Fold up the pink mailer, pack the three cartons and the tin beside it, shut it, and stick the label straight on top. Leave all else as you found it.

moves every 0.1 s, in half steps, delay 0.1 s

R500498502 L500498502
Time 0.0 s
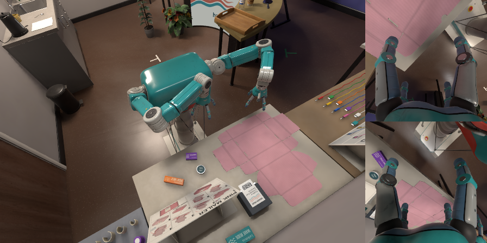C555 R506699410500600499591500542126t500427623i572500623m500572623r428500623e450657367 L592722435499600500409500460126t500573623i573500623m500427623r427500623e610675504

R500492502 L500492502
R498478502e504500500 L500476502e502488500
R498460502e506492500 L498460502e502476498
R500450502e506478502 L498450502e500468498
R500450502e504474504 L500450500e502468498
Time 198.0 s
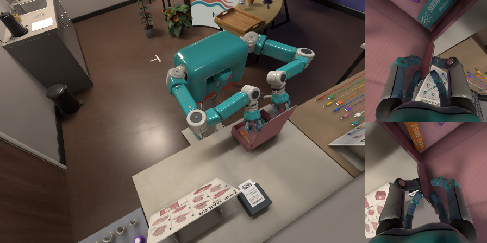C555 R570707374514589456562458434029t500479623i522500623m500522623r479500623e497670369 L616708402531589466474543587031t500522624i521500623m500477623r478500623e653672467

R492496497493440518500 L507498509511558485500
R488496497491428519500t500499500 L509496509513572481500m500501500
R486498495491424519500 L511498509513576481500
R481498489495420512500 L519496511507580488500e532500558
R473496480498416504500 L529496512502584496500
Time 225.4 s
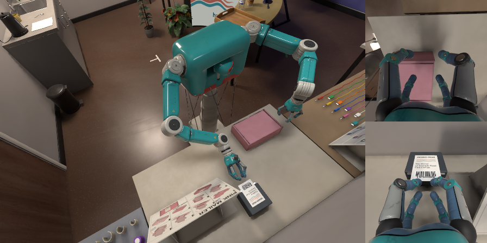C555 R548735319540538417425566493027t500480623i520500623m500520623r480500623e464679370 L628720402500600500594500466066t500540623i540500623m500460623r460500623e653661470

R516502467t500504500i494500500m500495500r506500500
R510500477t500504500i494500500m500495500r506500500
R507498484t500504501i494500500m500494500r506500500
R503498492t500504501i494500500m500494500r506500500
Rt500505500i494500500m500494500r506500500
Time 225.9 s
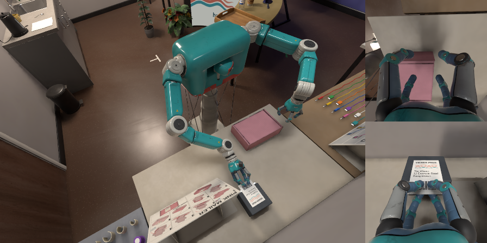C555 R552736312540538417425565493015t500485623i512500624m500514624r488500624e470679370 L628720402500600500594500466066t500540623i540500623m500460623r460500623e653661470

Rt500506499i494500499m500494499r507500499
Rt500506499i493500499m500494499r507500499
Rt500505500i498500499m500494500
Rt500501500i495500498m500498499r504500498
Rt500503497i490500494m500493495r510500494
Rt500507495i485500491m500488492r515500491
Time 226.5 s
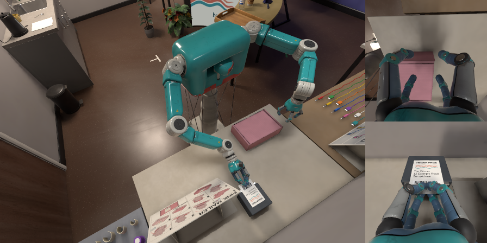C555 R552737312540538417425565493003t500492624i509500625m500508625r492500625e470679370 L628720402500600500594500466066t500540623i540500623m500460623r460500623e653661470

Rt500508495i483500490m500486491r516500490
hold
hold
R500494500506500502500 L485500485496500498500
R500486498512500507500 L468502466490500495500
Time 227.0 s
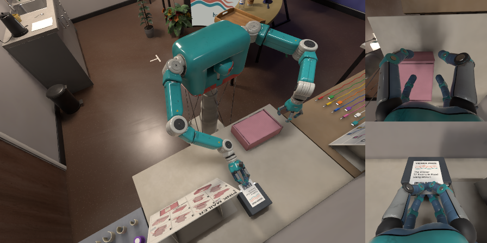C555 R552736312540537416425565493001t500493622i508500624m500507623r493500624e470679370 L628720402500600500594500466066t500540623i540500623m500460623r460500623e653661470

R503478492517500509500 L454506449486500493500
R505470488523500510500t500504498i489500493m500492495r510500494 L448508440486498493500
R507462482527500512500i489500493m500491495r511500494 L446508440488498493500
R507458480527500512500t500505497i487500493m500490494r513500493 L448506442486500495500
R510454479523500512500t500507496i486500492m500488493r514500492 L459506453486500495500
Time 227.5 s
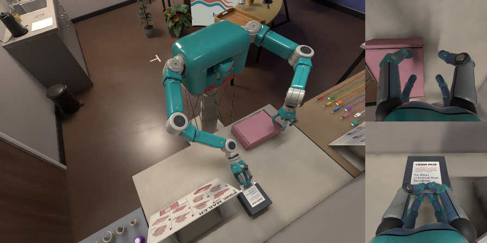C555 R553731310536555425419559504001t500492622i507500624m500507622r493500623e472669367 L616722388505599490594492467066t500540623i540500623m500460623r460500623e644664459

R509458483521500510500t500506497i487500493m500489494r512500493 L470504466488500495500e475498478
R509456489516500507500t500504498i490500494m500491495r510500494 L483500485492500495500
R505456488510500505500 L492496497
R505458490506500502500
R505460490
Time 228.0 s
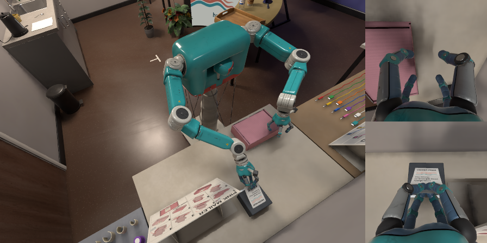C555 R555721305531570436415550513001t500493622i507500624m500507622r493500623e477656366 L610723380509598482594486468066t500540623i540500623m500460623r460500623e638664454

R502460494494500498500
R500458498484500493500
R498460506479500490500
R497464514479500488500
R506478534484500493500
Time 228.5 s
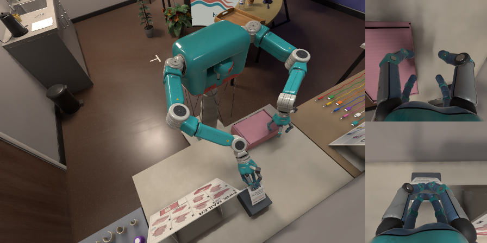C555 R556710304534563430417554509001t500493622i507500623m500507622r493500623e474652365 L610723380509598482594486468066t500540623i540500623m500460623r460500623e638664454

R516494557492500495500
R526504580496500498500
R531506594
R533506601496500500500
R535508601
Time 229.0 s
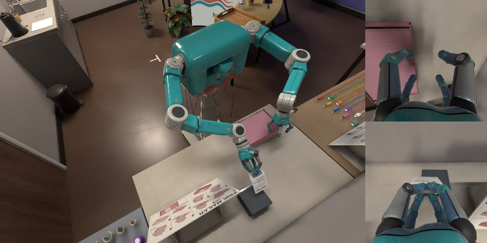C555 R561709321536556425419559504001t500493622i507500623m500507622r493500623e474654365 L610723380509598482594486468066t500540623i540500623m500460623r460500623e638664454

R533508601496500498500
R533506601i490500495m500490494r510500495
R533508601496500500500
R533506601496500500500
R533506603
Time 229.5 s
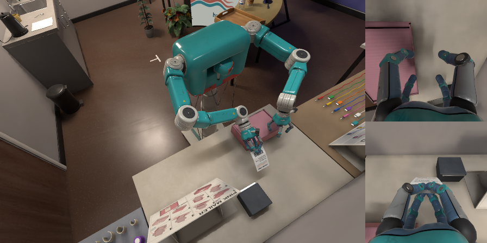C555 R570711348537552423420560502001t500492622i507500624m500507622r493500623e486659367 L610723380509598482594486468066t500540623i540500623m500460623r460500623e638664454

R533506603496500498500
R533508601
R533508601496500500500
R533506601496500500500
R533506599496500498500
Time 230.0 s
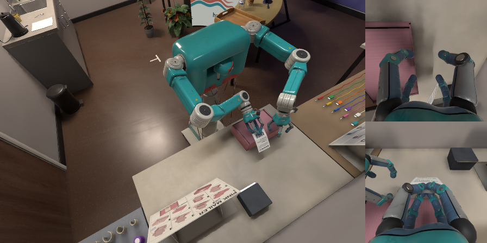C555 R579714375538549422421561500001t500492622i507500624m500507622r493500624e504666375 L610723380509598482594486468066t500540623i540500623m500460623r460500623e638664454

R530504588
R525504576498500498500
R518502559
R513502545498500500500
R506500525
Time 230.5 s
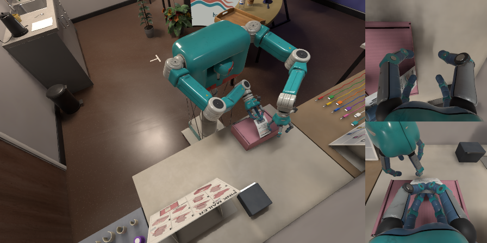C555 R587715397539547421422562499001t500492622i507500624m500507622r493500624e519672388 L610723380509598482594486468066t500540623i540500623m500460623r460500623e638664454

hold
hold
Rm499489494
hold
R496502504
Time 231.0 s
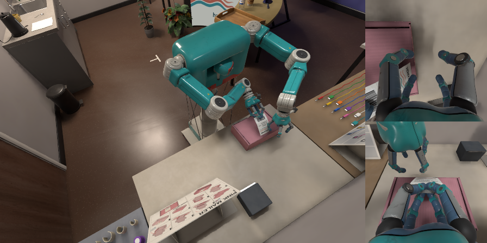C555 R588716400539547420422562498001t500492622i507500624m500507622r493500624e521673390 L610723380509598482594486468066t500540623i540500623m500460623r460500623e638664454

R489512509
R487520513
R489522511
R491524513
R493526518
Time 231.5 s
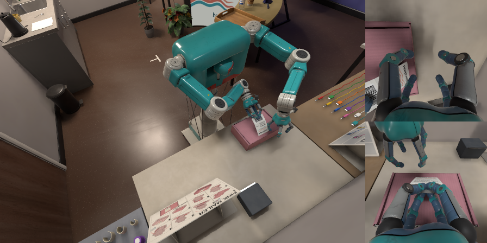C555 R585720402539547421422562498001t500492622i507500624m500507622r493500624e521675391 L610723380509598482594486468066t500540623i540500623m500460623r460500623e638664454

R493526520
R491526515
R493522512
R495518510
R495512508
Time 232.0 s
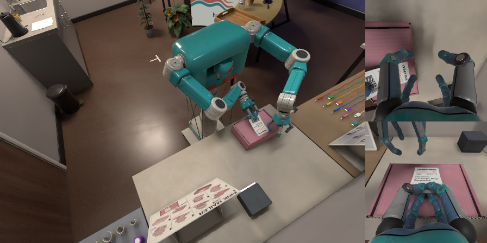C555 R584728406539547420422562498001t500492622i507500624m500507622r493500624e521680394 L610723380509598482594486468066t500540623i540500623m500460623r460500623e638664454

hold
hold
hold
L452522503
L410544502500498500500
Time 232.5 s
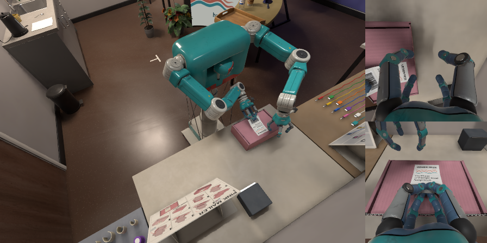C555 R583729407539547421422562498001t500492622i507500624m500507622r493500624e521681395 L610723380509598482594486468066t500540623i540500623m500460623r460500623e638664454

L430544503
L476530504
L500522504
R500498502 L502514502
L500512502
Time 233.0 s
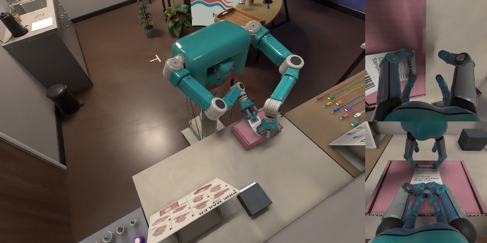C555 R583729407539547420422562498001t500492622i507500624m500507623r493500624e521681395 L597733381509598482594486469066t500540623i540500623m500460623r460500623e631670450

Ri489500494m499487492r512500493 L500514502m500499500
Rt500505497i488500493m499486491r514500492
Rt500503498i491500495m499489493r511500494 Lm500499501
Rt500504498i489500494m499487492r512500493
Rt500506497i488500493m500489493r513500492
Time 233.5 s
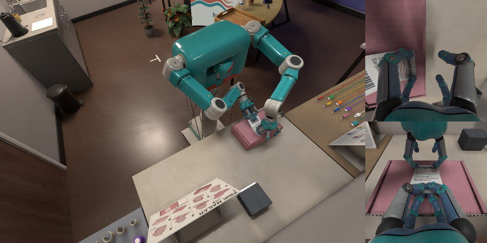C555 R583730407539547420422562498001t500492622i507500624m500507622r494500624e521681395 L597733381509598482594486469066t500540623i540500622m500460622r460500623e631670450

Rt500505498i490500495m500491495r511500494
R500496502t500501499i497500498m500497498r504500498 Li500500502
Rt500499500i501500500m500501500r499500500 Lm500499502
R500494500t500497500i502500500m500502500r498500500
R500492500t500496500i503500500m500503500r496500500
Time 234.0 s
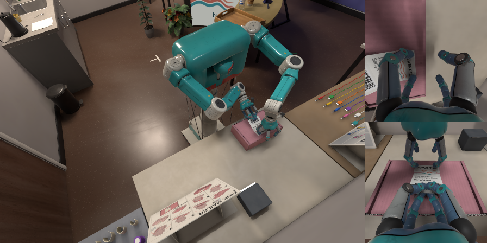C555 R583729407539547420422562498003t500492623i508500624m500508623r493500624e521681395 L597733381509598482594486469066t500540623i540500623m500460623r460500623e631670450

Rt500495500i504500500m500504500r495500500 Lm500498501
R500492504t500488500i513500499m500513500r484500499
R497492510t500491501m500514500r482500499
R495490518m500510500r483500498
R490488527t500498500r488500498
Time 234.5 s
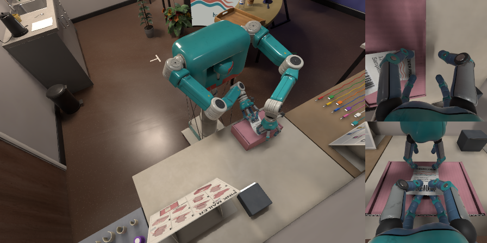C555 R583728407538546420422562499024t500481623i517500623m500518623r482500624e521681394 L597733381508598483594486468067t500540623i540500623m500460623r460500623e631670450

R487488537t500499500m500501500r495500497
R485488541502498500500m500499500r500500497
R486490533r505500500e531464514
R491496517r507500502e533454510 Li502500501
hold
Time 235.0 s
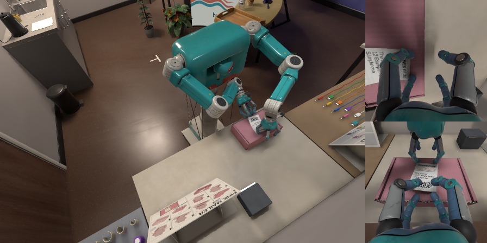C555 R579726415539547421422562498030t500479623i522500623m500522623r472500621e525678397 L597733381509598483594486469067t500540623i539500623m500459623r460500623e631670450

hold
Lm500500501
R500498498 Li503500502
Rr501500500
R484490495512506497500
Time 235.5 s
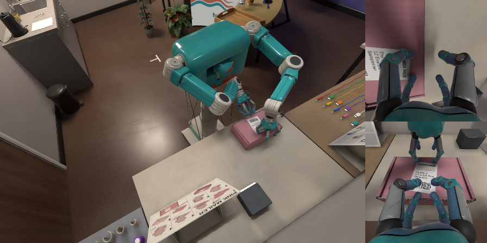C555 R579726416539547421422562498030t500479623i522500623m500522623r478500623e527676398 L597733381508598483594486469067t500540623i539500623m500459623r460500623e631670450

R455478485535516492500e467478452
R442472474547522489500e455456433 L504510500
R450474466545526489500e451450434 L504506500i504500501
R461478463543526491500e448452442 L504500500m500500499
R463480461541526491500e440454444 L504494500
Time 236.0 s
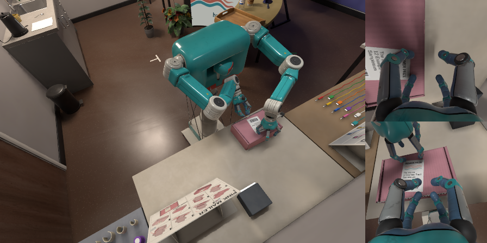C555 R568722411532566432428564528030t500479623i522500623m500522623r478500623e518668385 L597733381509598483594486469067t500540623i539500624m500459624r460500623e631670450

R463486461539530491500e429480449 L504486502
R467494464539532493500e427502459 L506478506
R468504466538534495500 L509474511i499500499
R470506466538536495500 L511474513i498500499
R476508468536536497500 L514478523504500500500
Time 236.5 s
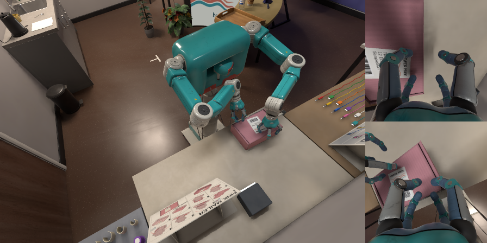C555 R559720401521586454447550568030t500479623i522500623m500522623r478500623e499664373 L598729382509598482594486469067t500540623i542500624m500460623r460500623e633668451

R484512473532538498500 L523486542512500501500
R492516475530538500500 L528494556518500501500
R494518477528540500500 L530498560522500502500
R496522478532548502500 L525500572522500496500
R502530478536562505500 L519506594521500485500
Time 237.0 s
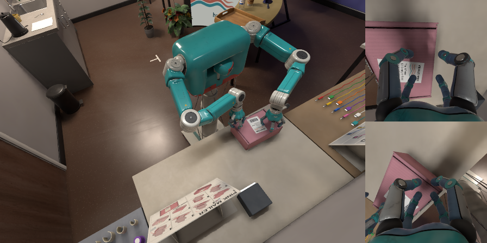C555 R555725394510597477478525594030t500479623i522500623m500522623r478500623e487670370 L605726393508599494594490468067t500540623i541500623m500459623r460500623e640666457

R505534482532568506500 L508514589517498485500e523496522
R503530490522564506500 L496520560509498493500
R500524496512544503500 L490520529
R500518500504520500500 L493518512
R500512502 L498514502
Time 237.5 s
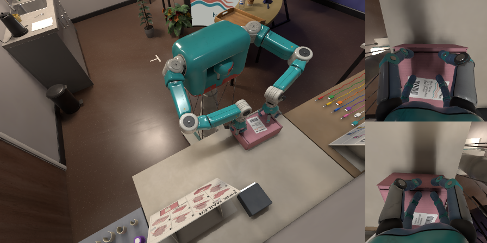C555 R555733390500600499531501595030t500479623i522500623m500522623r478500623e485678372 L606731412516599505593486467067t500540623i541500623m500459623r460500623e646667462

Rm500502502 L500512500
L500508500
Rm500503503
Rm500504503
Lm500500501
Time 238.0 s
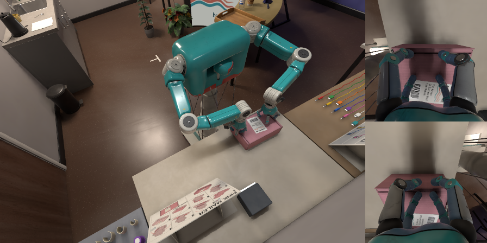C555 R555734390500600500533499594028t500479623i522500623m500519621r478500623e485679372 L606733412516599505593486467067t500540623i541500623m500460623r460500623e645668462

Rm500505504 Lr499500500
L498502498
Rm500506504 L496502498
Rm500507504 L494502496
L492502495
Rm500508505 L490502495500500498500
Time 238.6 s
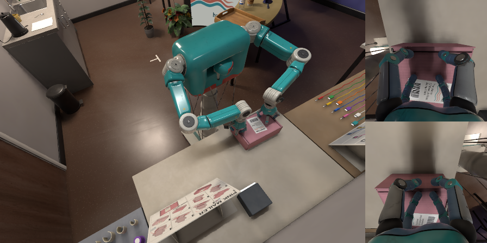C555 R555734390500600501533499594027t500479623i522500623m500519622r478500623e485679372 L605733412516599505593487467065t500540623i541500623m500462623r460500623e645668462

Rm500509505 L490502495m500497501
L490502493m500496501
Rm500509504 L490502493m500495501r498500501
Rm500510504 L490502495m500494501
L490502495m500493501
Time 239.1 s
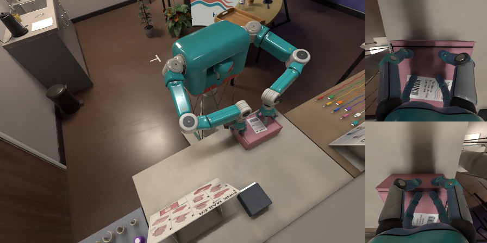C555 R555733390500600501533499594028t500479623i522500623m500520623r478500623e485679372 L603733410517598505593486467063t500540623i541500623m500463623r461500623e643669460

Rm500511504 L490504495m500492501
Lm500491501r497500501
Rm500511504 Lm500491501
Rm500511504 Lm500491501
Rm500512504 Lm500490501r496500501
R498512498 L498504502498500498500
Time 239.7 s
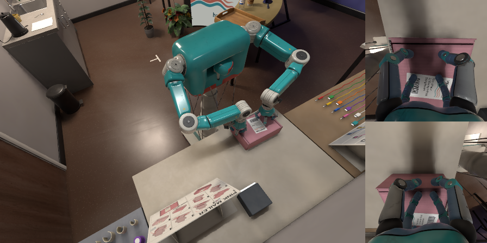C555 R555733390500600501533499594028t500479623i522500623m500520623r478500623e485679372 L602733410516599505593486467064t500540623i541500623m500462623r461500623e642669459

R498514498 L498508502492500495500m500490501r496500500
R498514500m500512504 L498510502492500495500r496500500
L500514500
Rm500513504 L498514498m500489502r501500500
Rm500513505 L496514498
L492514495m500488503r502500500
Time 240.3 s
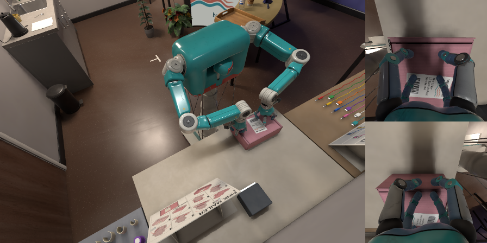C555 R555734390501600500533499594029t500479623i522500623m500521622r478500623e485679372 L601733410518598501593484467065t500540623i541500623m500462622r458500624e643669460

Rm500514505 L488514493m500487503
L486514493m500486503r501500499
L488514493m500484503
Rm500515505 L488512493m500482503
L488512493m500480503
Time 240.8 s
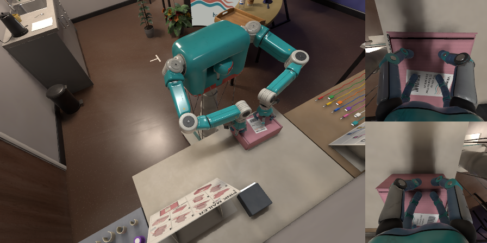C555 R555734390501600500533499594029t500479623i522500623m500520622r478500623e485679372 L599734409518598501593484467061t500540623i541500623m500466622r460500623e641669458

L490512495m500478503r500500501
Lm500477503
Rm500516506 Lm500476502
Lm500474502
Lm500473502
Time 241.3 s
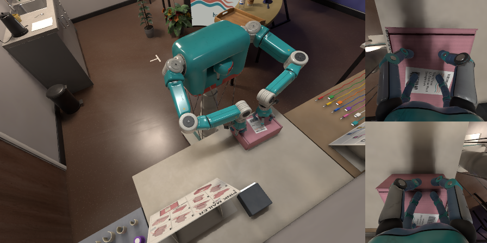C555 R555734390500600500533499594029t500479623i522500623m500521622r478500623e485679372 L598734408518598501593483467061t500540623i541500623m500466622r460500623e640669457

L496506500m500472501r499500500
Rm500517505 L496494500m500471501
L492484503500512504500m500473500
L483476507501534514500
Rm500517505 L477470510505548520500m500508500
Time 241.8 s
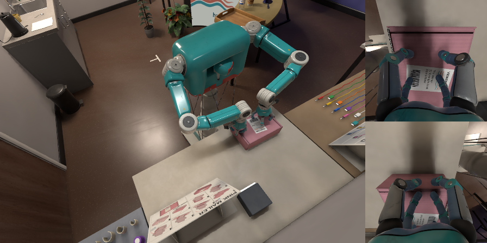C555 R555733390501600501533499594029t500479623i522500623m500521623r478500623e485679372 L597732408516599500592485464084t500540623i541500623m500442624r460500623e640668457

L475468510504552522500m500519500
L475476508505556518500m500520500
L476488504503564508500m500513499
L476496500500568502500
L474498500500568500500
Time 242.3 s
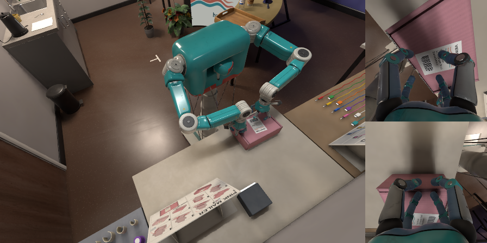C555 R555733390500600501533499594029t500479623i522500623m500521623r478500623e485679372 L590726410500600501563500422070t500540623i541500623m500457624r459500623e643666459

Rm500517505 L480498503500552500500
L490498501500526500500m500501500
Rm500518505
hold
hold
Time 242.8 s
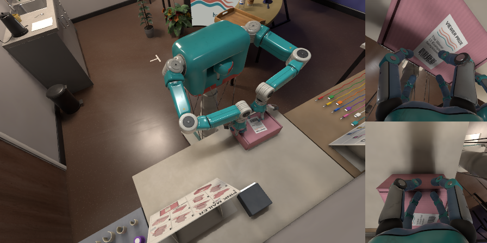C555 R555733390500600501533499594030t500479623i522500623m500521623r478500623e485679372 L586726411500600500530500405067t500540623i541500623m500460623r459500623e641665457

hold
hold
L502500498
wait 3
Lt500502501i503500500m500499501r497500500
Lt500510502i513500501m500491502r483500501
Lt500520503i537500496m500479502r463500496
Rm500519505 Lt500525501i544500491m500472500r456500490
